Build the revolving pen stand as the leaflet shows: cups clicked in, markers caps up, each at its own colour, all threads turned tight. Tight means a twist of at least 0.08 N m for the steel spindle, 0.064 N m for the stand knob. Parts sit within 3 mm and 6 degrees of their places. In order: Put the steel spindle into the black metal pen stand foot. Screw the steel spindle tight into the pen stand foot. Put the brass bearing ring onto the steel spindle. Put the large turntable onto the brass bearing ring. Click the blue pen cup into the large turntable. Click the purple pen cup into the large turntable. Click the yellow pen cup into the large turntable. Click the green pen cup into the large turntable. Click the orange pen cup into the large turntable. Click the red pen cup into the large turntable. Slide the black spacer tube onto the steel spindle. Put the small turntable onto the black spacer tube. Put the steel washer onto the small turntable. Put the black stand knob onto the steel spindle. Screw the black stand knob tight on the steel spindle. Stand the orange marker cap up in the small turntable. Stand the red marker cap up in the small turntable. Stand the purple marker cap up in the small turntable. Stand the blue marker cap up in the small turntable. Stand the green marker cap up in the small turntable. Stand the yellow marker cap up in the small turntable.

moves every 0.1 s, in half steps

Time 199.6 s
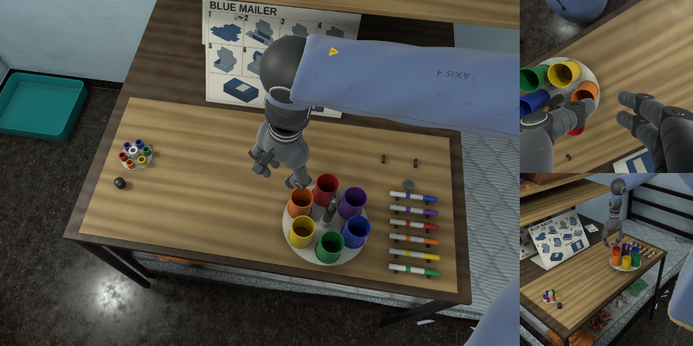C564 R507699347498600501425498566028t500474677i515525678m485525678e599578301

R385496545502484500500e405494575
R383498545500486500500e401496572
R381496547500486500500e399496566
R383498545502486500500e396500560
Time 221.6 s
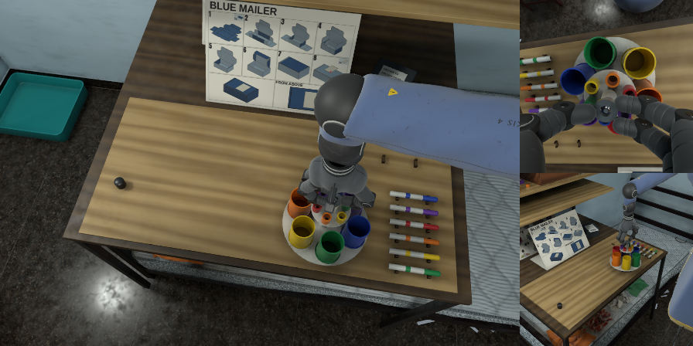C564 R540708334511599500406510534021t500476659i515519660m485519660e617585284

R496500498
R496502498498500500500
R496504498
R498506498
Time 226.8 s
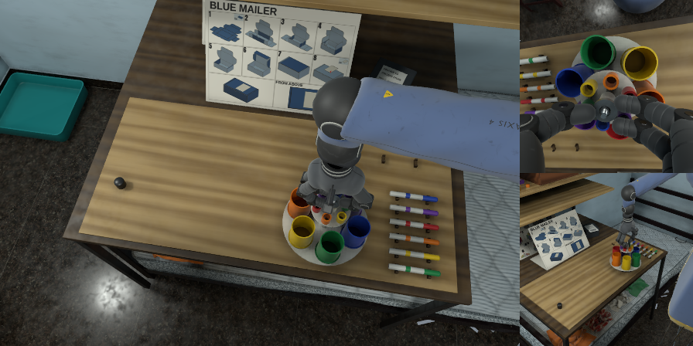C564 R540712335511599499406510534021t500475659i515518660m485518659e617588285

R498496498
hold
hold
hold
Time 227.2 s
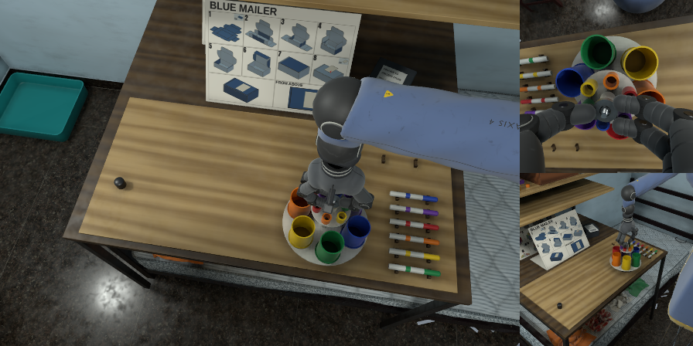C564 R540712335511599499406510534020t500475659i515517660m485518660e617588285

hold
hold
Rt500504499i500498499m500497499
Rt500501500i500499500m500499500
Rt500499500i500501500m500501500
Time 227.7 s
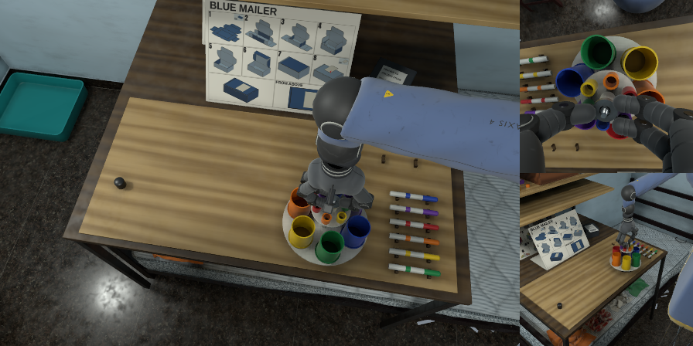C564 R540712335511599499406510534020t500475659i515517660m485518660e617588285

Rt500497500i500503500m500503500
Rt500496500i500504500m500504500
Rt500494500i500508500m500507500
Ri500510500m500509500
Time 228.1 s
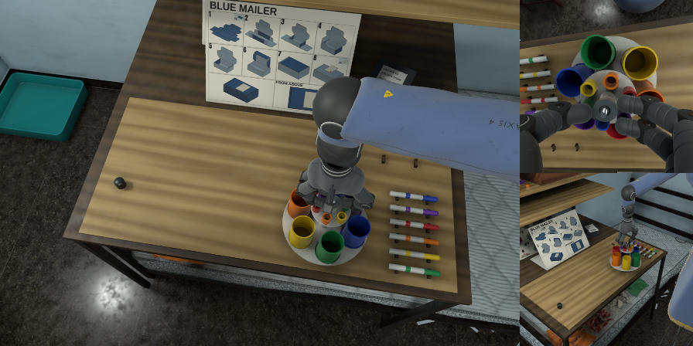C564 R540712335511599499406510534031t500470659i515523660m485524660e617588285

hold
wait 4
Rt500501500
hold
R498492498
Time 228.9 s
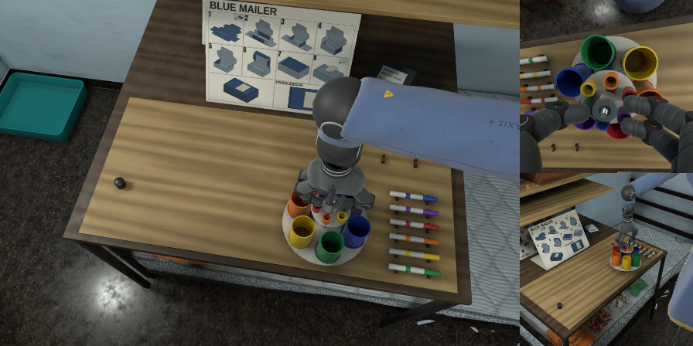C564 R540712335511599499406510534038t500469659i515529660m485529660e617588285

R494478500e494474498
R484466501e484454503
R466468505500494500500e477464514
R450480508500488500500e472480526
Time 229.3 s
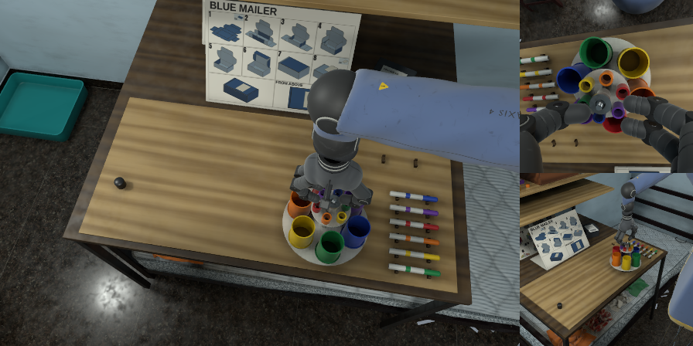C564 R536707335511599500406510532038t500469659i515529660m485529660e613580287

R441492512500482500500
R433500513500476502500
R427504513500470502500
R421506514500468502500e448496550
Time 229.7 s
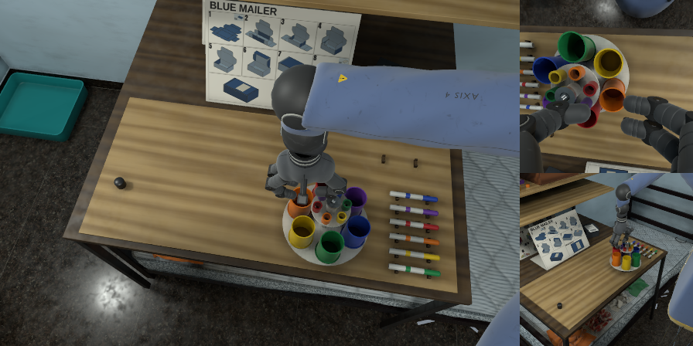C564 R522707339510599501402510515038t500469659i515529660m485529660e603578297

R413508516500466502500e442496552
R407508517500462502500e438500553
R401508519500460504500e434504553
R397510522500458504500e428506553
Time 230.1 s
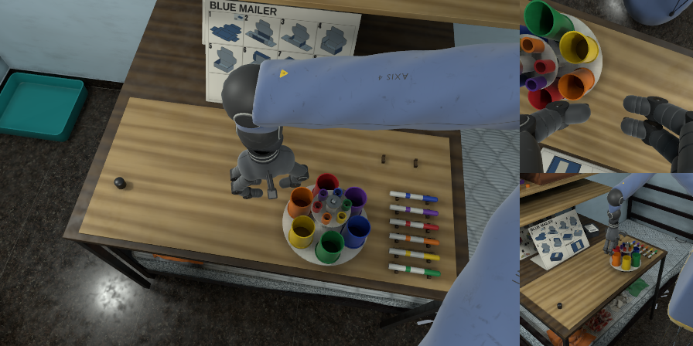C564 R502709343508600503401508486038t500469659i515529660m485529660e587577310

R391510522498456504500e422508554
R385512523498454502500e414508555
R379512523500452502500e408508553
R374512525500450504500
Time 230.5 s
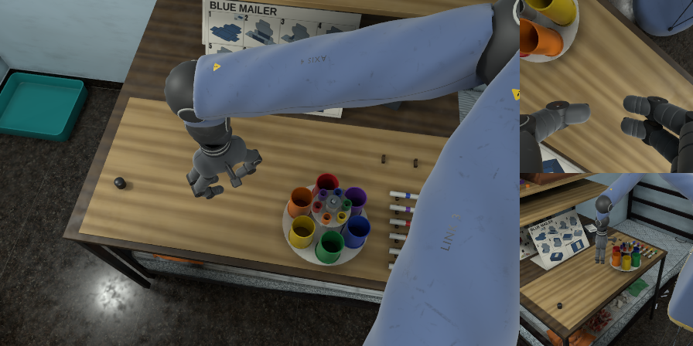C564 R477713349505600504412507453038t500469659i515529660m485529660e566577323

R376512527498450504500e411530547
R378514525498450502500
R378516525500450502500
R376522525500450504500
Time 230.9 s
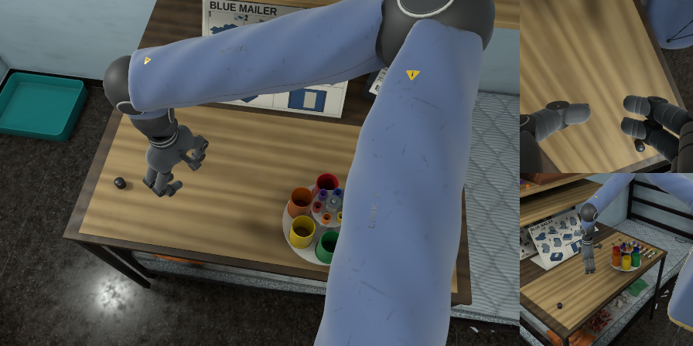C564 R450716355502600503437504423038t500469659i515529660m485529660e542582332

R378528525498450504500e392520526
R380532525498450502500
R384534527500450502500
R389536524500452502500
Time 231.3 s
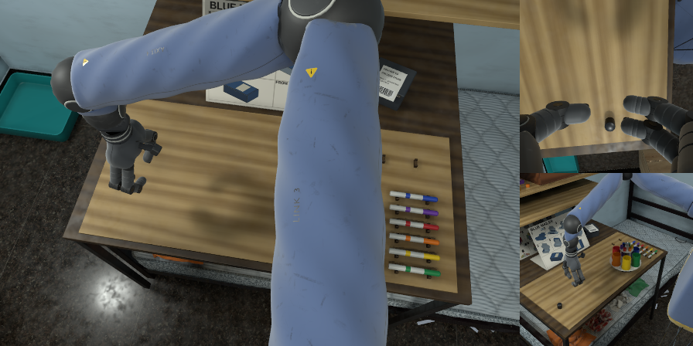C564 R423724361500600501471501404038t500469659i515529660m485529660e516587338

R401534521500458500500e398526508
R413528518500464500500e404518501
R431520515500476502500
R453516510502488502500
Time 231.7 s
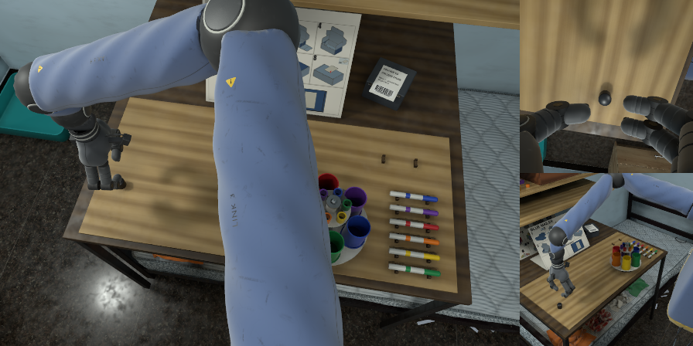C564 R404731365500600499498499400038t500469659i515529660m485529660e496591338

R478506504502494502500
R494500500
hold
hold
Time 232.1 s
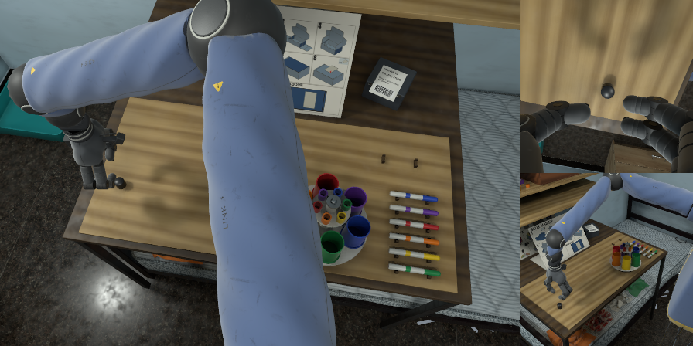C564 R401732366499600500501500400038t500469659i515529660m485529660e493592338

hold
hold
R500498498
R502498498
hold
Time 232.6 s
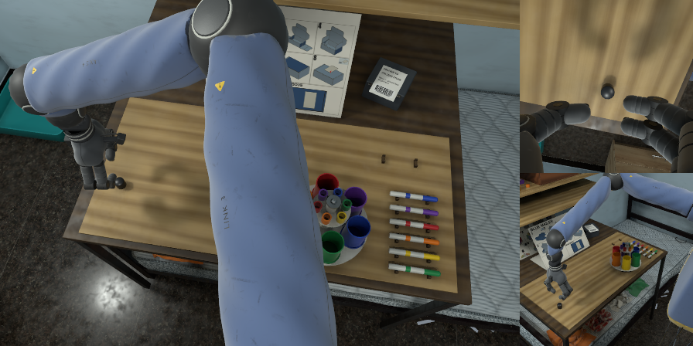C564 R401732366499600500500500400038t500469659i515529660m485529660e494592338

hold
hold
Rt500499501i500501501m500501501
Rt500490509i500510509m500510509
Rt500470518i500531518m500531518
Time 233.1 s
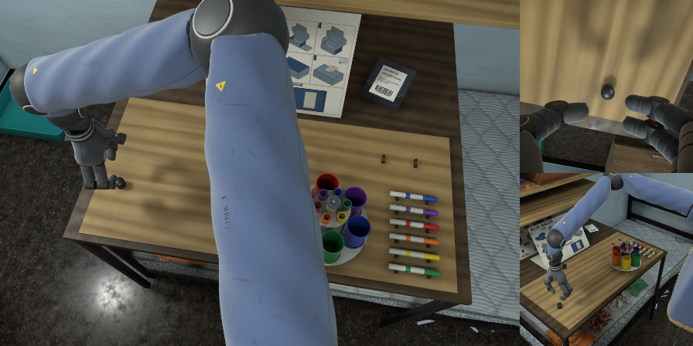C564 R401732366499600500500500400050t500463665i515536666m485536666e494592338

Rt500454518i500546518m500546518
Rt500454508i500548508m500548508
Rt500469500
Rt500484497i500515498m500515498
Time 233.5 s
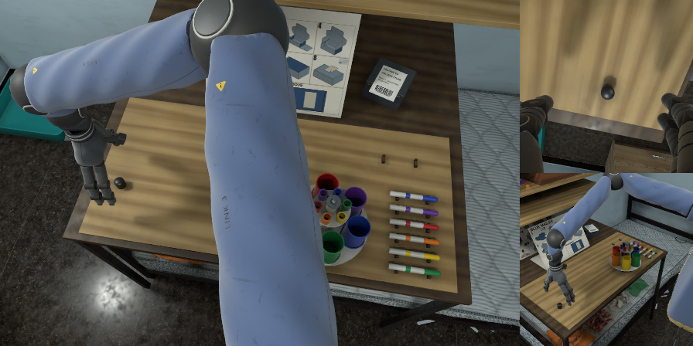C564 R401732366499600500500500400152t500412678i515588679m485587679e494592338

Ri500505499
hold
Rt500506500i500494500m500493500
Rt500512500i500488500m500488500
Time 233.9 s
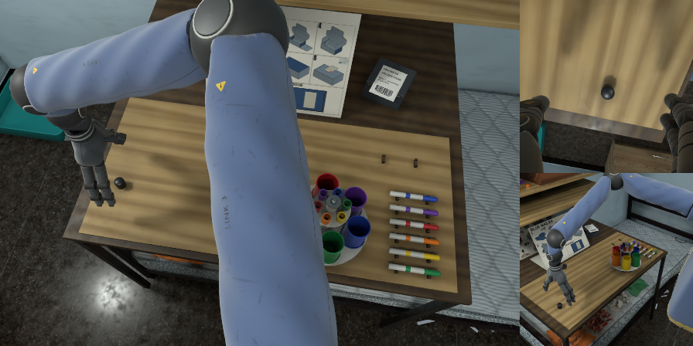C564 R401732366499600500500500400152t500412677i515587679m485586679e494592338

Rt500512500m500489500
Rt500509499i500490499m500489499
Rt500506500i500490500m500489500
Rt500506500i500489500m500489500
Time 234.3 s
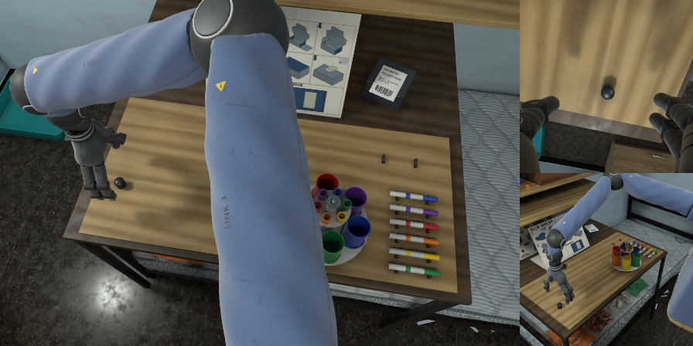C564 R401732366499600500500500400125t500425677i515572678m485571678e494592338

Rt500506500i500489500m500488500
Rt500507500i500489500m500488500
Rt500507500i500489500m500488500
Rt500508500i500489500m500488500
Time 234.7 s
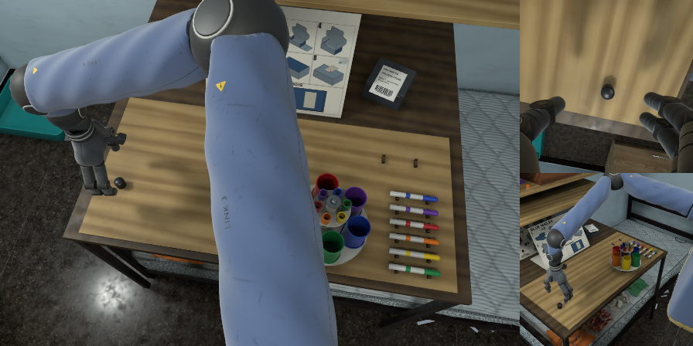C564 R401732366499600500500500400103t500433677i515559678m485557678e494592338

Rt500508500i500489500m500488500
Rt500509500i500488500m500488500
Rt500509500i500488500m500488500
Rt500509500i500488500m500488500
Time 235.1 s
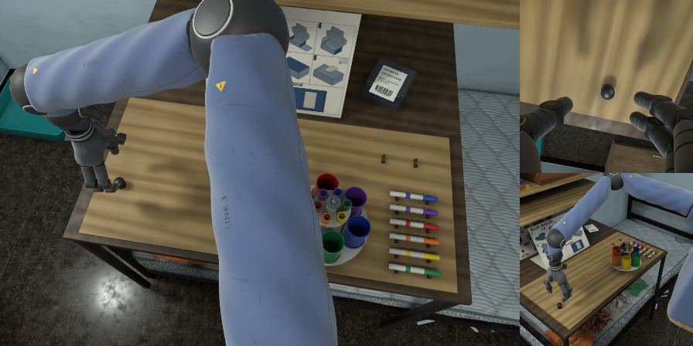C564 R401732366499600500500500400078t500444677i515545678m485542678e494592338

Rt500509500i500488500m500488500
Rt500511500i500488500m500489500
Rt500511500i500494500m500495500
Rt500512500i500494500m500496500
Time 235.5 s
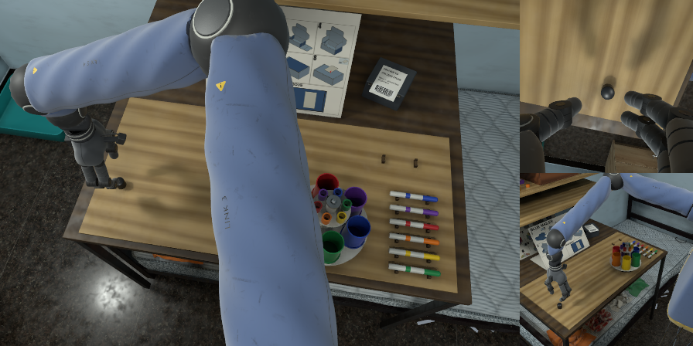C564 R401732366499600500500500400054t500456677i515534678m485532678e494592338

Rt500512500i500496500
Rt500501500i500498500
Rt500503499i500495499m500496499
Rt500505500i500499500m500499500
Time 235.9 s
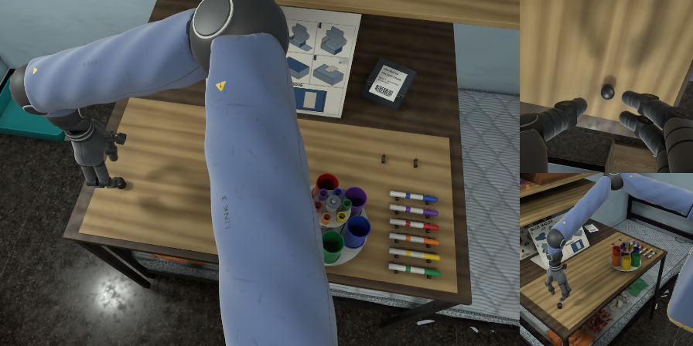C564 R401732366499600500500500400044t500463677i515529678m485529678e494592338

Rt500505499i500498499m500498499
Rt500507498i500496499m500496499
Rt500502500i500501500m500501500
hold
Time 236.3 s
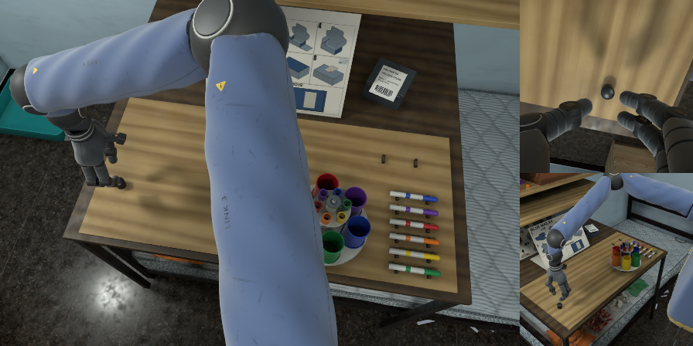C564 R401732366499600500500500400036t500469676i515528678m485527677e494592338

hold
hold
R498506498
R498530498500500498500
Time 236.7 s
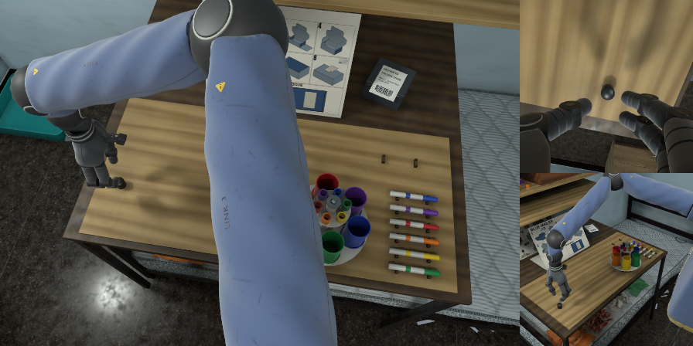C564 R401733366499600500500500400038t500469677i515529678m485529678e493593338

R498552498
R498560498
R500558498
R500546498
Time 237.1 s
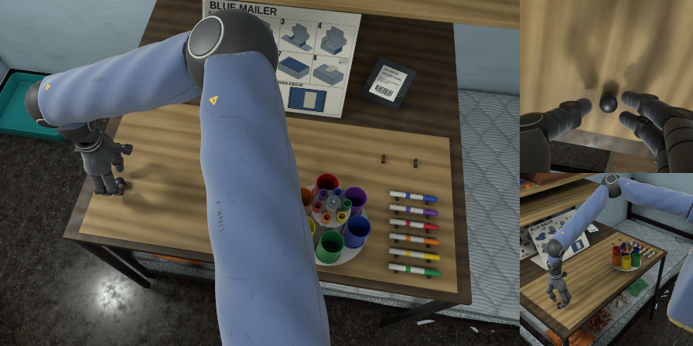C564 R401746366500600499500499400038t500469677i515529678m485529678e491602339

R498530496e488524501
R498512496e486508499
Re496508500
R500498498
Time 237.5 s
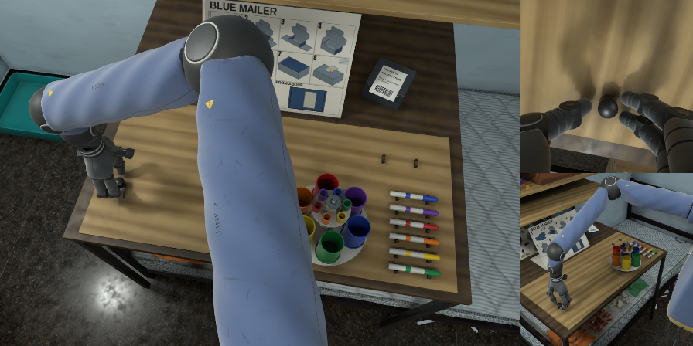C564 R401749366500600500500500400038t500469677i515529678m485529678e489604339

hold
hold
Rt500502500i500499500m500499500
Rt500505500i500496500m500496500
Rt500505500
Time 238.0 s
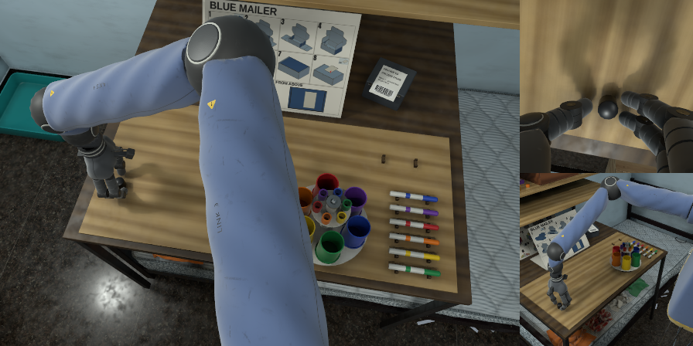C564 R401749366500600500500500400035t500471677i515528678m485528678e490604339

Rt500505500i500496500m500496500
Rt500505500i500496500m500496500
Rt500505500i500496500m500496500
Rt500505500i500496500m500496500
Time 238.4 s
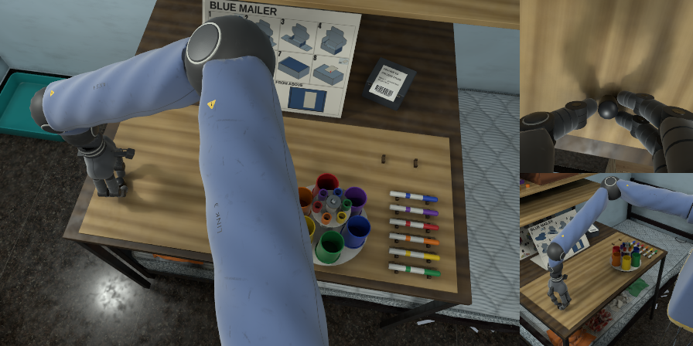C564 R401749366500600500500500400024t500477677i515523678m485523678e490604339

Rt500505500i500496500m500496500
Rt500501500i500496500m500500501
Rt500499500i500496500m500501500
Rt500501500i500501500m500499500
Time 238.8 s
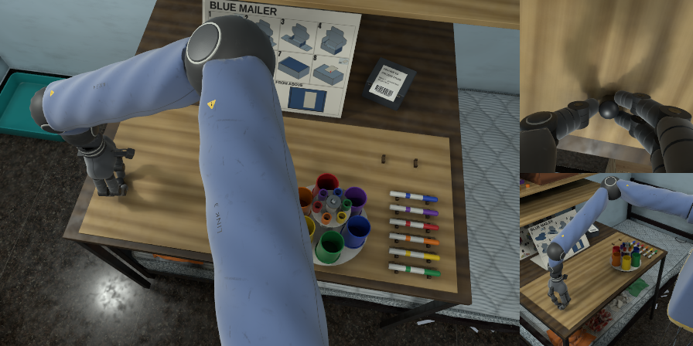C564 R401749366500600500500500400020t500478677i515520678m485522678e490604339

Rt500507498i500498499m500495499
Rt500510497i500496498m500494498
Ri500495498m500494498
Rt500508497i500494498m500493498
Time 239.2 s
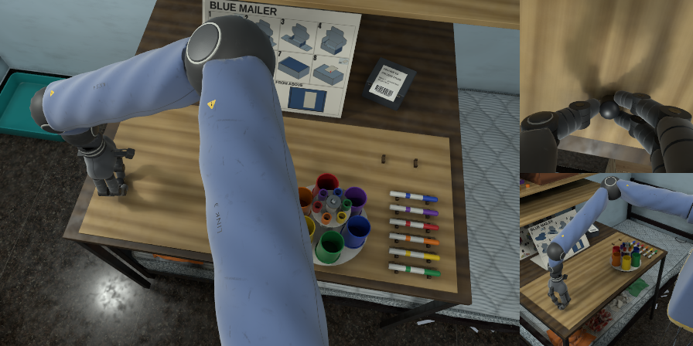C564 R401749366500600500500500400017t500481677i515520678m485521678e490604339

Rt500508497
R498496498
R504480498
R512460495
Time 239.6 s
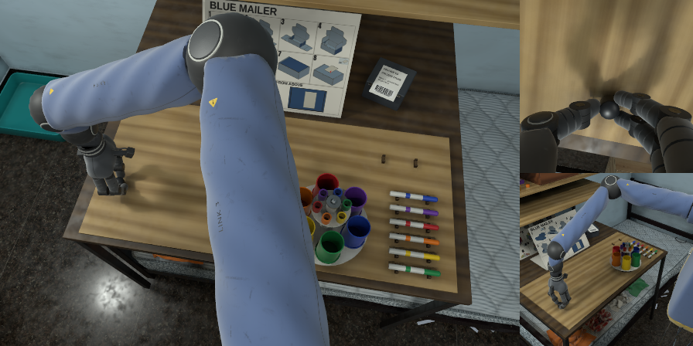C564 R402747366500600500500500400017t500481676i515519678m485521678e491603339

R537446489500488498500
R569444481500472498500e558436496
R594448475500460500500t500509496i500493498m500492497
R608454472500454500500t500510496m500491497
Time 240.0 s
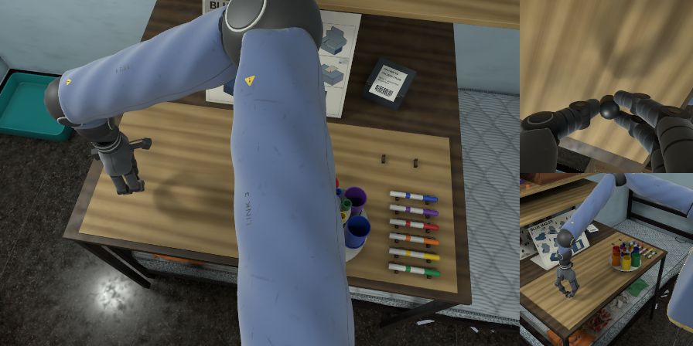C564 R418736362500600501523501403017t500481676i515519678m485521678e504590338

R614456471498452500500t500511496i500492498m500490497
R614456471498452498500e595436479
R612456472498452498500i500492497e590434473
R610456470498452498500e592440469
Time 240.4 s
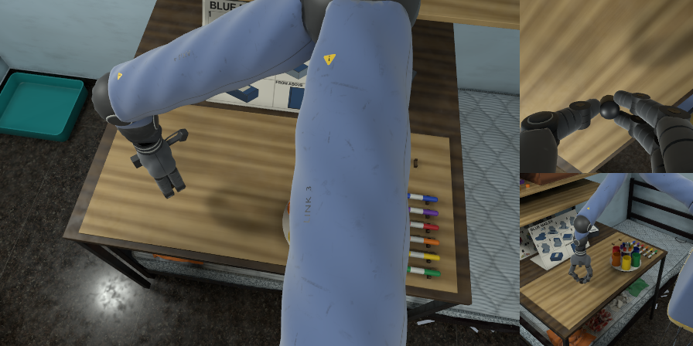C564 R444726356500600501557501418016t500481676i515519678m485521678e525575334

R612456470500452498500e596444465
R614456471500450498500e597446459
R614456471498450498500e597448453
R614456471498452498500e596452449
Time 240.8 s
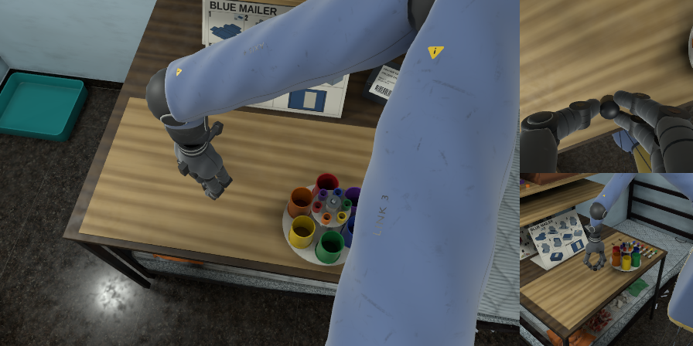C564 R469717350499600501583501444016t500481676i515519678m485521678e547562324

R612456470498452498500e594454443
R612456470498452498500e594456437
R612456472498452498500e593462433
R612456472500452498500e593464427
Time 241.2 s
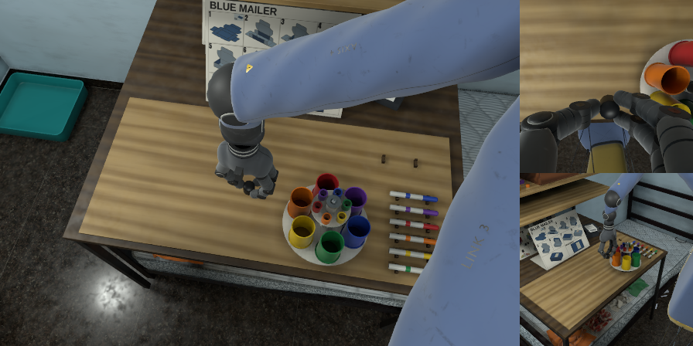C564 R495708344499600501598501479016t500481676i515519677m485521678e569552310

R612456472500452498500e591468423
R610456472500452498500e590472417
R610456472500452498500e592484413
R608458472498454498500e602508412
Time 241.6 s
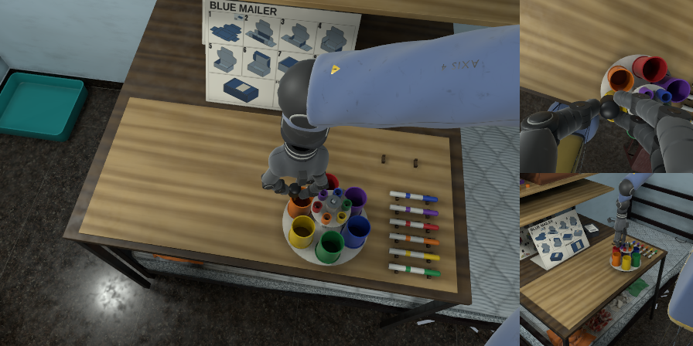C564 R520699337499600501599501515016t500481676i515519677m485521678e590546290

R598462475498458496500e602528418
R589466477500462496500e589534425
R569476483500474498500e572538441
R553484486498486498500e561546455
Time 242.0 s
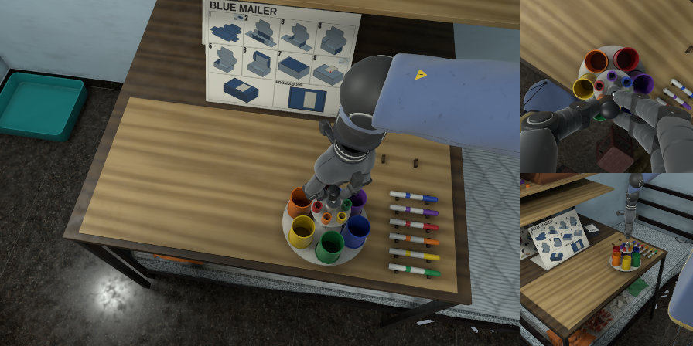C564 R538693333498600501592501539016t500481676i515519677m485521678e611552272

R531492492498494496500e538538477
R510496497
Rt500510497i500493498
Rt500507498i500495499m500493498
